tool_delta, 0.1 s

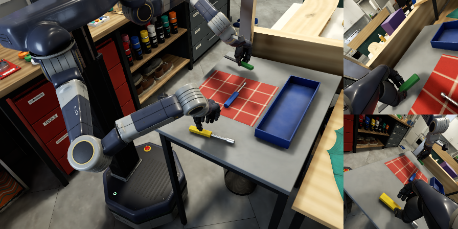R 24 633 617, 0 100 0, 39 0 92, 27, tips 15 26 124, 21 68 125, 4 68 126, -13 68 122, -28 70 109. L 233 631 973, 0 100 0, -88 0 -48, 14, tips 16 -33 124, 21 -62 126, 4 -61 126, -12 -54 121, -27 -57 109. Base. Camera 691, -9 68 73, 99 13 0

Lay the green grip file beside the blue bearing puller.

R500500500500500500501t500500500i500500500m500500500r500500500l500500500 L526523491500500525486t502473489i499518494m500510496r500501500l500500500 B500500500
